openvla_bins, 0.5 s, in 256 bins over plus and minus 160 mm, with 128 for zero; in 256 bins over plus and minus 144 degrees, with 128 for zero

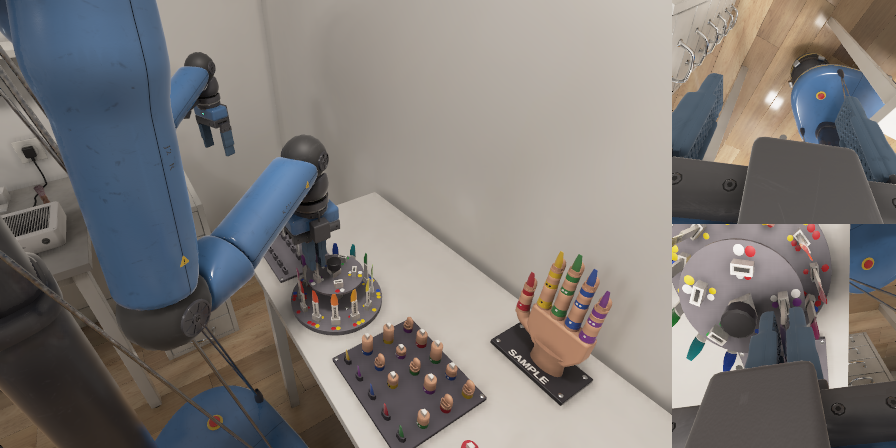R -41 72 771, 5 81 58, -87 32 -38, 10. L -346 -229 1148, 5 81 58, 76 35 -55, 94. Base. Camera 634, -5 -81 -58

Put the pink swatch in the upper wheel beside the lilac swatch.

126 103 110 128 128 128 28 128 128 128 128 128 128 255 128 128 128
